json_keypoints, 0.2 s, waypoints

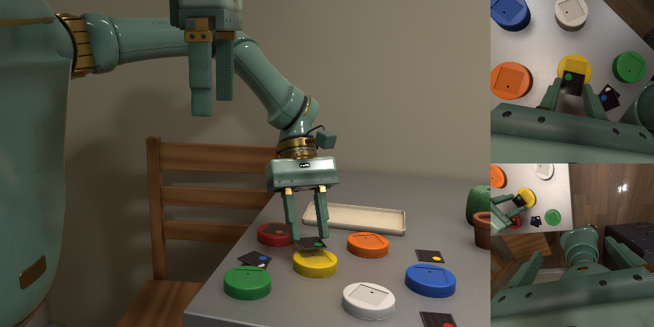R 412 -1 287, 0 0 -100, 0 -100 0, 110. L 523 189 45, 18 -47 -87, -93 -36 0, 39. Camera 528 -531 357, -14 95 -27, 99 15 0
{"right": {"points": [411.8, -0.9, 406.7, 411.5, 64.1, 286.6, 411.6, -65.9, 286.7]}, "left": {"points": [501.9, 245.2, 148.7, 496.0, 178.4, 45.0, 550.7, 199.8, 44.7]}}

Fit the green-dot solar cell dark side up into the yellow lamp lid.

{"right": {"points": [411.8, -1.5, 406.4, 411.6, 63.5, 286.4, 411.7, -66.5, 286.4]}, "left": {"points": [507.6, 227.0, 142.3, 506.9, 162.1, 38.5, 552.1, 180.5, 38.2]}}
